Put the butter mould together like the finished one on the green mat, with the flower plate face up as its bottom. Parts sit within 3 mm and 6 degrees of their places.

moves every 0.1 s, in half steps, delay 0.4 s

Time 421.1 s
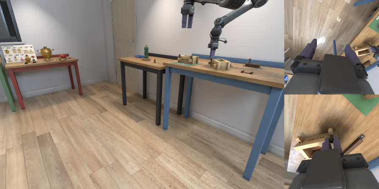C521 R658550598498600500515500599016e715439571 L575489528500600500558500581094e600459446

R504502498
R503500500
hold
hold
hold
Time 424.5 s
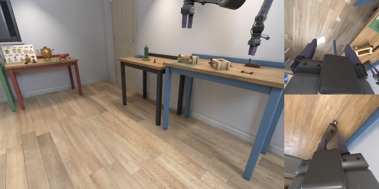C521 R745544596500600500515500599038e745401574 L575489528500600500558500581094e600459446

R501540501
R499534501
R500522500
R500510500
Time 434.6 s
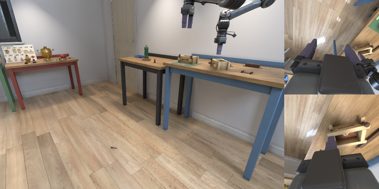C521 R655537564500600500515500599000e724440566 L575489528500600500558500581094e600459446

R500518500
R499518501
R500518500
R500518500
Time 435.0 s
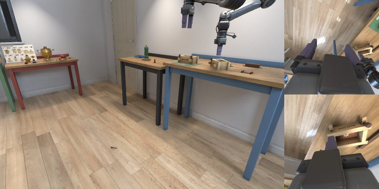C521 R655540563500600500515500599000e724441565 L575489528500600500558500581094e600459446

R500518500
R500518500
R500518500
R500518500
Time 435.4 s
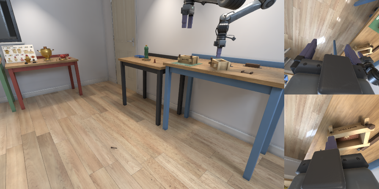C521 R655544564500600500515500599000e723442564 L575489528500600500558500581094e600459446

R500516500
R500514500
hold
hold
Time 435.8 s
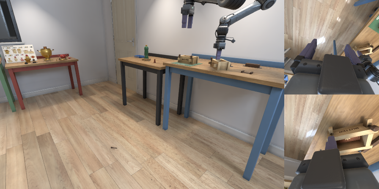C521 R655548564500600500515500599000e723444563 L575489528500600500558500581094e600459446

hold
R501490501500500500540
R500476500500500500540
R500452500500500500540
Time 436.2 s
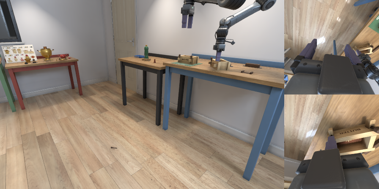C521 R655551563500600500515500599000e722445562 L575489528500600500558500581094e600459446

R500434500500500500540
R500428503500500500540
R499430501500500500540
R499446499500500500535
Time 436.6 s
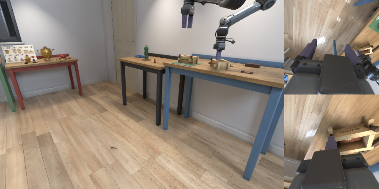C521 R655548564500600500515500599002e723444563 L575489528500600500558500581094e600459446

R500468500
R500486500
hold
hold
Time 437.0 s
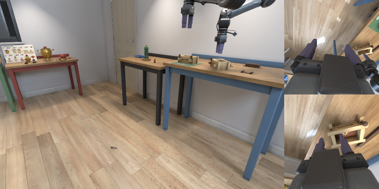C521 R655531564500600500515500599066e726438567 L575489528500600500558500581094e600459446

hold
hold
hold
B502500500
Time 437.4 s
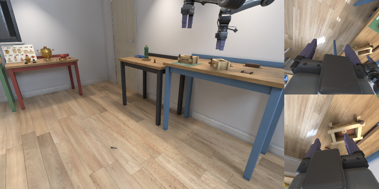C521 R655528564500600500515500599080e726437568 L575489528500600500558500581094e600459446

B505502500
B508504500
B512505500
B516506500
B520508500
B523510500
